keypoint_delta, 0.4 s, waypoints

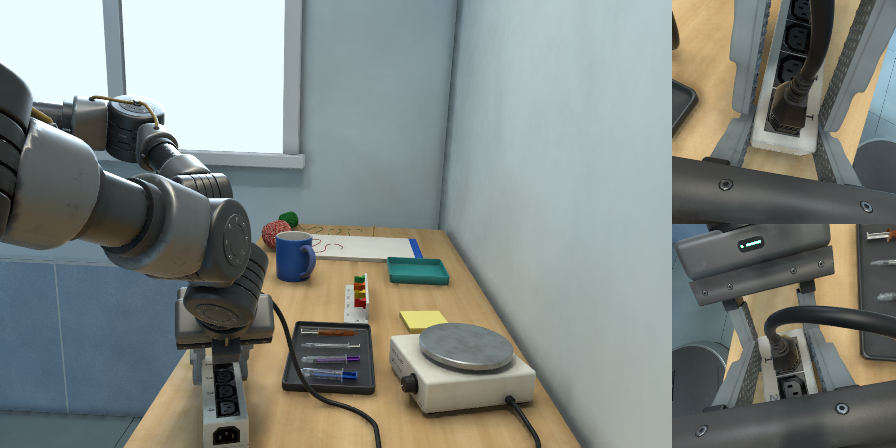R -138 339 667, -17 71 69, 97 0 24, 46. L -143 380 674, 17 71 -68, -97 0 -24, 50. Base. Camera 407, 1 24 97, 100 -4 0

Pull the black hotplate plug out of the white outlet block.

R500500500538500509460501490 L500500500510500503490501498
